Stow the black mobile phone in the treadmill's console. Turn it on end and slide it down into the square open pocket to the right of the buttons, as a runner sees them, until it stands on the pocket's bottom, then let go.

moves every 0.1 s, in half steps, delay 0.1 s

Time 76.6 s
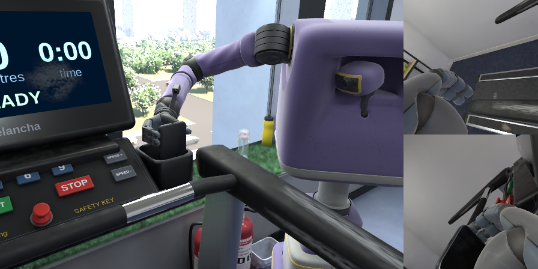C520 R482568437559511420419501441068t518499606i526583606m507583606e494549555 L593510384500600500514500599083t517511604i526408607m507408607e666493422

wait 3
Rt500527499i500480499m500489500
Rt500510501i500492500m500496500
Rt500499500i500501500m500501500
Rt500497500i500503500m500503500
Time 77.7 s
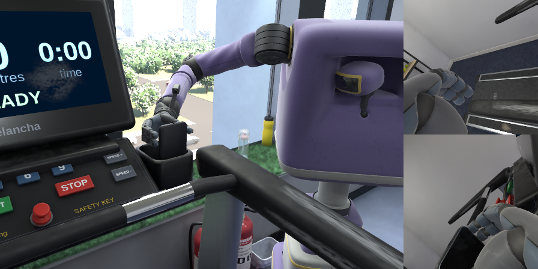C520 R482568437559511420419501441082t518492605i526590607m507590607e494549555 L593510384500600500514499599083t517511604i526408607m507408607e666493422

Rt499498500i500501500m500501500
hold
hold
hold
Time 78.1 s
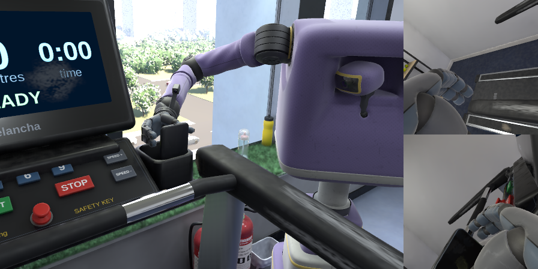C520 R482568437559511420419501441083t517488604i526592607m507592607e494549555 L593510384500600500514499599083t517511604i526408607m507408607e666493422

Rt500501500
R502482504
R501464506
R499442508
R499426510
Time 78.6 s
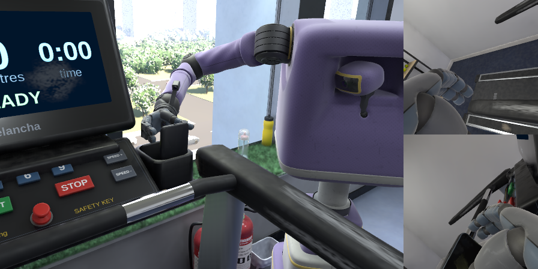C520 R482565438559511420419500441083t517488604i526592607m507592607e493546556 L593510384500600500514499599083t517511604i526408607m507408607e666493422

R503418514
R508418517
R517424524
R524432534
